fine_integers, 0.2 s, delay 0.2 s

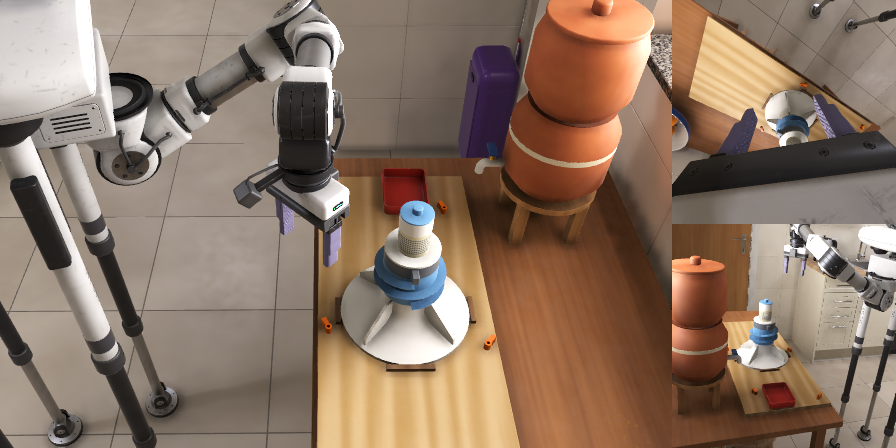R 475 -344 390, 0 1 -100, -49 87 1, 76. Camera 326 -967 1078, 20 67 -72, 96 -29 1
47470,-34389,38985,7993,-30372,-123,7600

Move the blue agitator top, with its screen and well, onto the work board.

51706,-31784,38944,20142,-24147,-123,7600
